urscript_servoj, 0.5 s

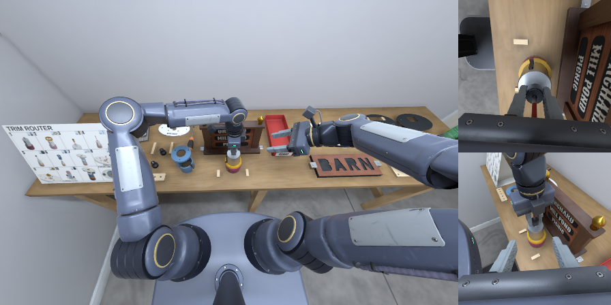R joints 28 -4 8 123 41 58 70, 371 -183 288, 33 71 -62, 91 -42 0, 60. L joints -2 60 55 90 -60 79 -20, 435 -47 161, -1 -1 -100, 100 -8 -1, 26. Torso joints 588. Base. Head -3 56. Camera 43 -5 729, 55 -3 -83, -6 -100 0
servoj([0.4886, -0.0729, 0.1473, 2.1486, 0.7150, 1.0040, 1.2175]) # right
rq_move(117) # right
servoj([-0.0339, 1.0453, 0.9563, 1.5673, -1.0497, 1.3810, -0.3496]) # left
rq_move(194) # left
set_torso([0.588])
set_base([0.000, 0.000, 0.0000])
set_head([-0.0561, 0.9825])

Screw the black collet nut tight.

servoj([0.4884, -0.0728, 0.1476, 2.1471, 0.7143, 1.0050, 1.2195]) # right
servoj([-0.0285, 1.0610, 0.9669, 1.5659, -1.0654, 1.3885, -0.4825]) # left
rq_move(255) # left
